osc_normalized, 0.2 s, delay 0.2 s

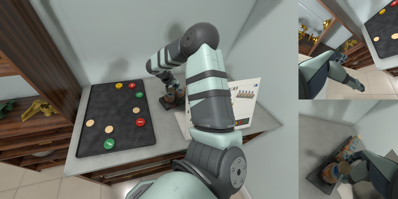R 437 -486 137, -1 0 -100, -20 -98 0, 42, tips 13 12 104, 20 66 105, 5 67 105, -8 35 49. L 380 228 321, 0 0 -100, -100 0 0, 81, tips 13 10 103, 18 -89 104, 3 -89 105, -11 -90 102. Base. Head -39 49. Camera 115 -50 639, 51 -41 -75, -63 -78 0

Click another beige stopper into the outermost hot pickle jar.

[-0.003, -0.002, -0.006, 0.000, 0.000, 0.000, 0.34, 0.000, 0.000, 0.000, 0.000, 0.000, 0.000, 0.000, 0.000, 0.000, 0.000, 0.000, 0.000, 0.000, 0.000, 0.000, 0.000, 0.000, 0.000, -1.00, 0.000, 0.000, 0.000, 0.000, 0.000, 0.000, 0.000, 0.000, 0.000, 0.000, 0.000, 0.000, 0.000, 0.000, 0.000, 0.000, 0.000]
